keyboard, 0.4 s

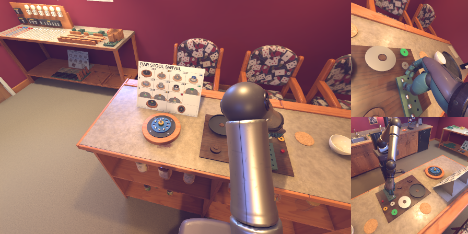R 464 681 500, 0 100 0, 84 0 55, 23, tips 15 28 124, 24 65 125, 6 66 126, -10 40 66, -22 39 59. Base. Camera 773, 0 73 68, 100 0 0

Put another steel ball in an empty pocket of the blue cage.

> d5 f22 s1 x1
